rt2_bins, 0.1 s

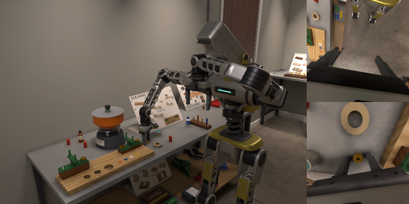R 230 -498 15, 0 0 -100, 91 41 0, 50. L 276 -38 392, 0 0 -100, 0 100 0, 110. Base. Camera 1158 657 773, -62 -72 -31, -75 66 -3

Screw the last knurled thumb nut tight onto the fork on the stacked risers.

0 128 128 128 128 128 128 232 128 128 128 128 128 128 0 128 128 128
